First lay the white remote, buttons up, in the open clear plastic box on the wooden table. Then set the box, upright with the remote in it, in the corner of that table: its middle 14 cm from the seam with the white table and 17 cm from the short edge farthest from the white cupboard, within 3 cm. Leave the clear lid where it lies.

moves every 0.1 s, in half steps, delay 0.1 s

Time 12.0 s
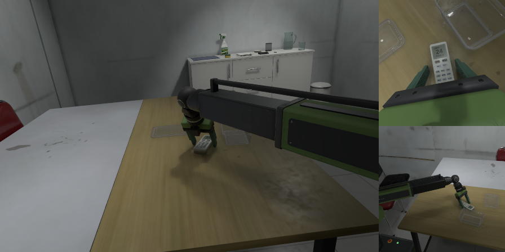C521 R506610483518587545593500463078e510552433

hold
R500498500500500500468
hold
hold
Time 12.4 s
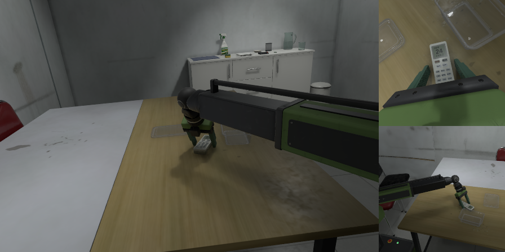C521 R506611483518587545593500463067e510552433

hold
hold
hold
R500500500500500500493
R500500500500500500504
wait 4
R500496500
R500484500e500484500
R500466500e500466500
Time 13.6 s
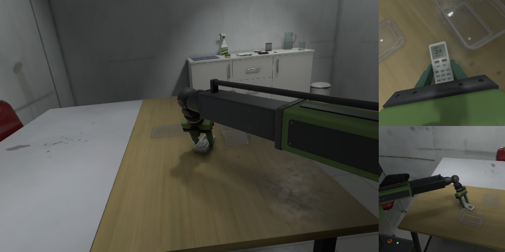C521 R506611483518587545593500463051e510552433

R500446500e497452497
R500434500e497444492
R498428499e497442492
R498432499e498442495
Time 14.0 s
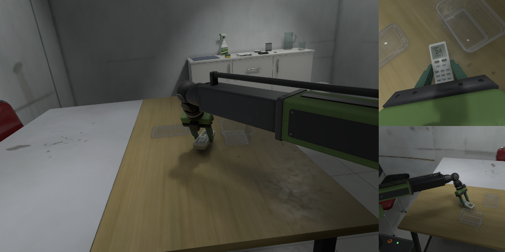C521 R506604483518587545593500463051e510545433

R500444500e500442504
R500462500e503460508
hold
hold
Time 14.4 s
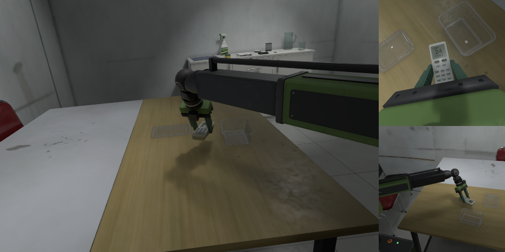C521 R506594483518587545593500463051e510536433

R500500500
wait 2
R521500511500494500500
R546500524500488500500
R579500539500480500500
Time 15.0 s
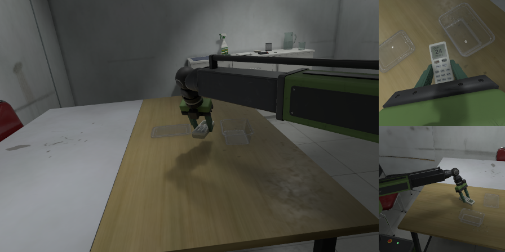C521 R507594483518587545593500463051e510535433

R600500550500474500500
R615500557500470500500
R618500560500468500500
R606500553502472501500
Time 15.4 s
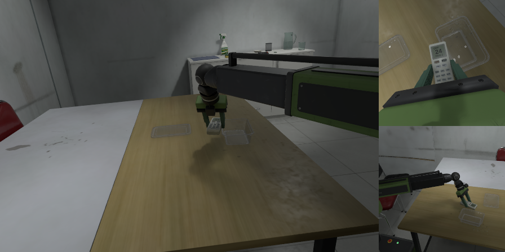C521 R522594491512588547597500476051e527535439

R590498544502476501500
R569498533500482500500
R550498525501488498500
R529498514
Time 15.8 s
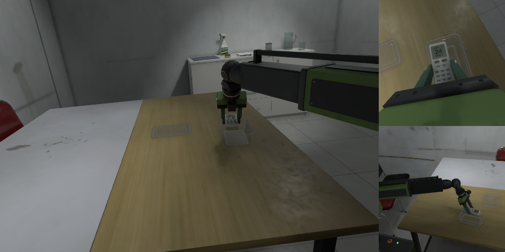C521 R538594499504588548600500491051e546535444

R514500508
R504500502
hold
hold
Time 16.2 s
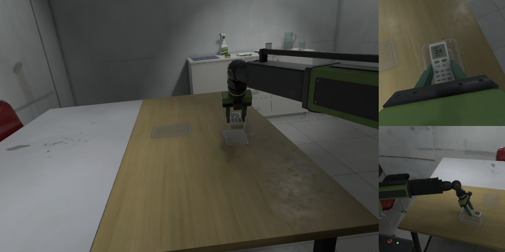C521 R541594501503588548600500494051e549535446

R500504500
R500518500e503518499
R500536500e502536501
R500554500e503548503
R500564500e502556505
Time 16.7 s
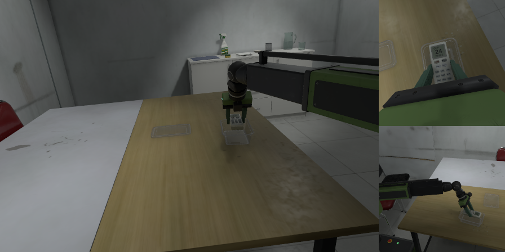C521 R541596501503588548600500494051e549537446

R500566500e502558505
R498560499e502558501
R498546499e502550496
Re502530496
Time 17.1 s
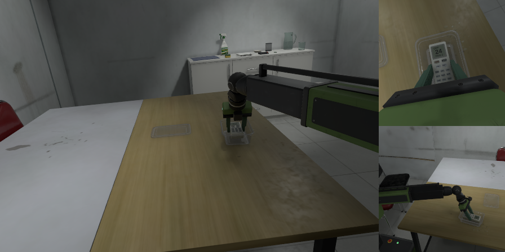C521 R541606501503588548600500494051e549547446

R500510500
hold
hold
R500500500500498500511
hold
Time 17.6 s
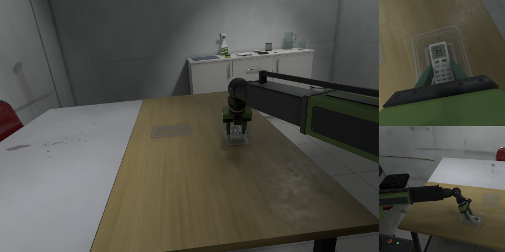C521 R541610501503588548600500494051e549551446

hold
hold
hold
hold
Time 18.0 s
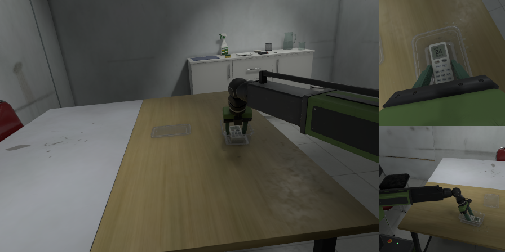C521 R541609501503588548600500495062e549551446

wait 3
R500490500e500490500
R500476500e500476500
R500468500e500468500
R500474500e500474500
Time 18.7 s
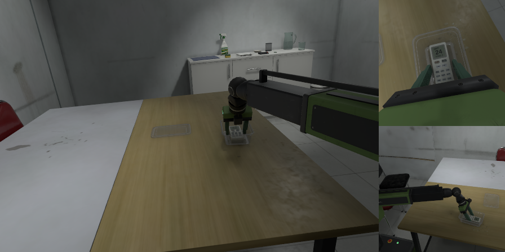C521 R541608501503588548600500495062e549550446

Re500486500
hold
hold
R498498499
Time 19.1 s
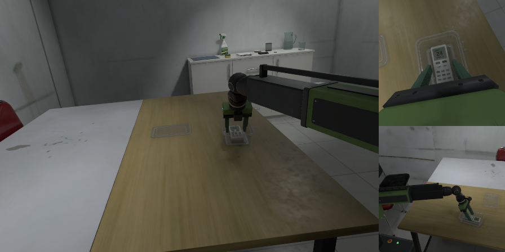C521 R541605501503588548600500494062e549546446

R498488499509502499500
R500476500519502501500
R506460500532502502500
R516448502538502507486
R536454502534502518500
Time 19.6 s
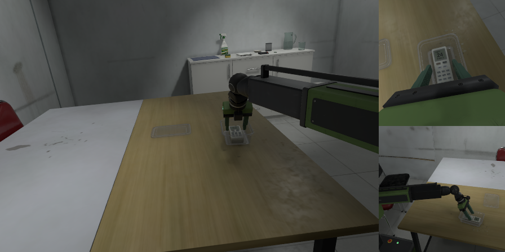C521 R542602501503583555600501493062e550546441

R555464499523502529473
R561478499512500533500
R557486498507500531500
R546492500503500525500
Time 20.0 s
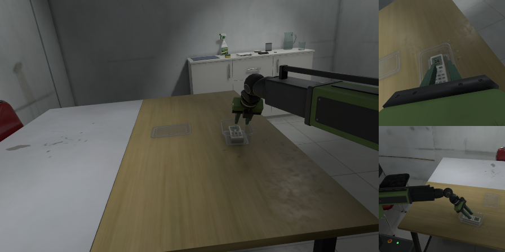C521 R549596501493574567599515494034e562546433

R533494499501500518500
R520496500500500511500
hold
hold
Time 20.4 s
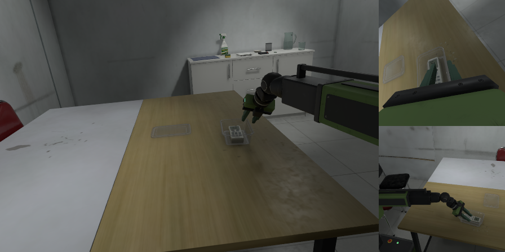C521 R555594501484572568596527494034e573546432

hold
hold
R500514500491496501500
R500526500482494501500
R500538500473490502500
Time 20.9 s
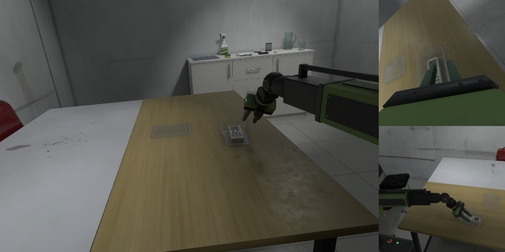C521 R556595501483573567596528494034e574546432

R498544499469490502500
R499542497467490501500
R499536497471492503500
R499526497476492501500
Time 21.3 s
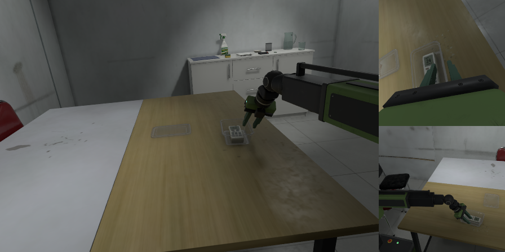C521 R556601501479582553596528494034e576546441

R499516497482494501500
R500510500
hold
R500502500
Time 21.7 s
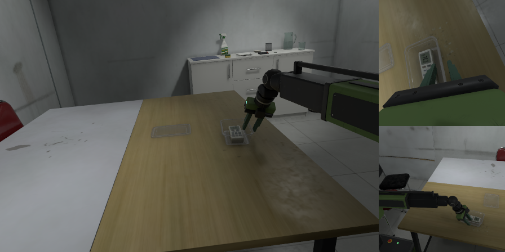C521 R555605501477587543596528495034e577546448

R500500500498500499466
hold
hold
hold
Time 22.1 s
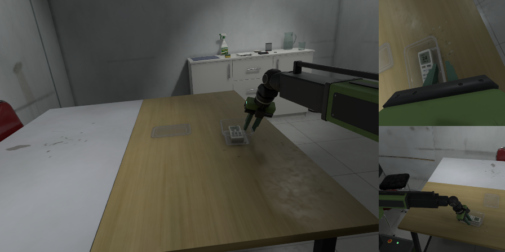C521 R555605501477588542596528495017e577546448

hold
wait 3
R498496499
R498484499e501484498
R500468500e501470498
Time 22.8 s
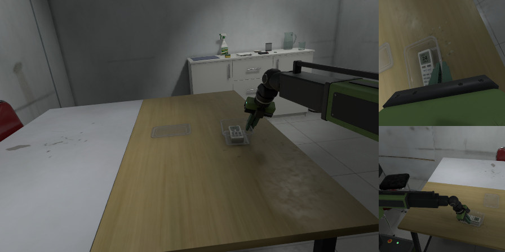C521 R555605501477588542596527495006e577546449

R500460500e503462499
R500466500e503468499
hold
hold
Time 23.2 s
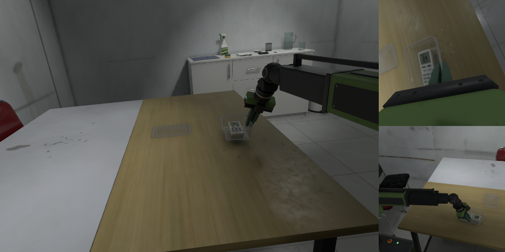C521 R555600501477588542596527495006e576541449

hold
hold
R489498485501500503500
R476498468
R460498444
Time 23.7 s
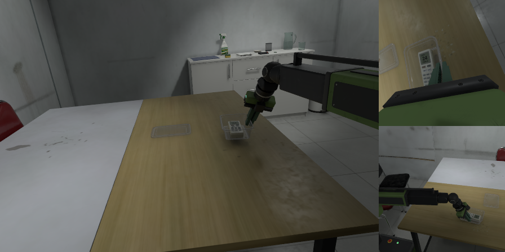C521 R555599500477588542596528495006e576540448

R446498428502498501500
R433498411500496500500
R422500401500496500500
R418500395499494502500
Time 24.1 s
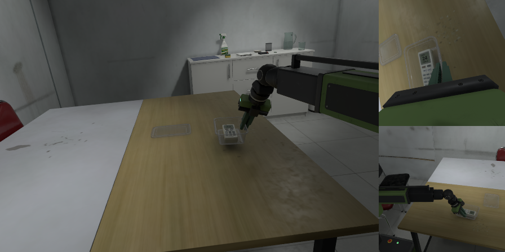C521 R546598488476587542596528496006e570540437

R417500392
R418500390499496502500
R418500390500496500500
R415500391500494500500
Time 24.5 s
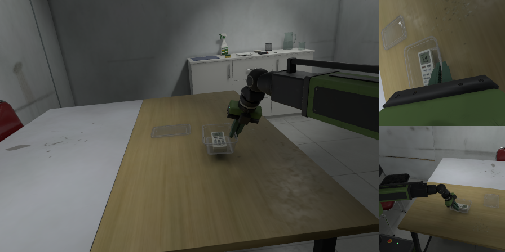C521 R532598470475587542596528498006e560540421

R415500391
R415500391497494501500
R418500390
R418500390497494501500
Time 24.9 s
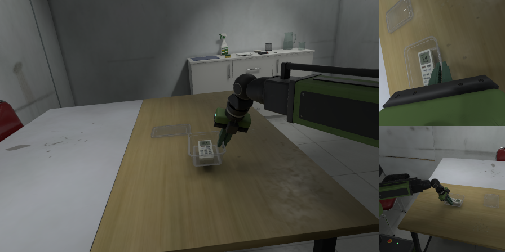C521 R518598451475587541596528501006e550540404

R417500392
R415500391499494502500
R415500391
R415500391499494502500
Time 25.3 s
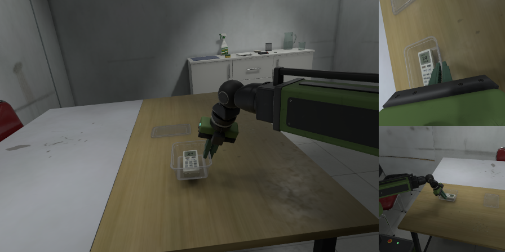C521 R505599433473588540596528503006e540540389

R417500392
R417500392499494502500
R419500393
R424500401499496502500
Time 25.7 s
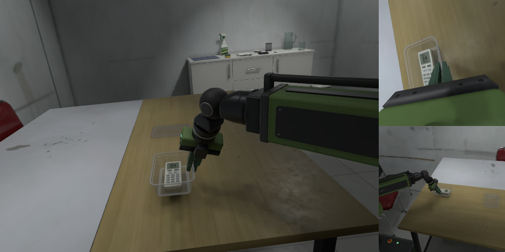C521 R491598415472587540596528506006e530540374

R435500412499496502500
R448500433
R464500452
R477500471500498500500
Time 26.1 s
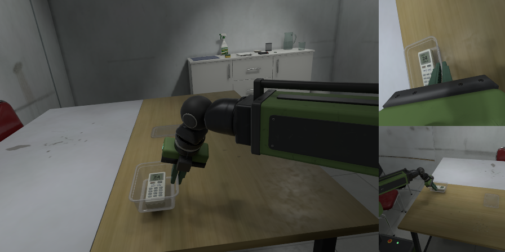C521 R481598401471587539596528507006e522540362

hold
hold
hold
hold
R500504500
